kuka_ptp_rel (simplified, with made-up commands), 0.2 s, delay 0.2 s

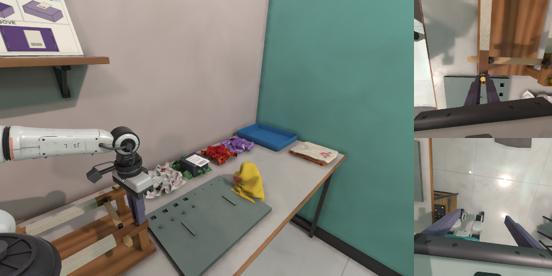R joints 135 32 -106 93 -52 98 -122, 416 -146 416, 0 0 -100, 0 -100 0, 128. L joints 62 111 -75 114 -86 76 -165, 263 534 152, 0 0 -100, -18 98 0, 14. Torso joints 390. Base. Head 49 24. Camera 131 69 613, 60 69 -41, 75 -66 0

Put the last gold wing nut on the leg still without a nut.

L: GRIP(43.9)
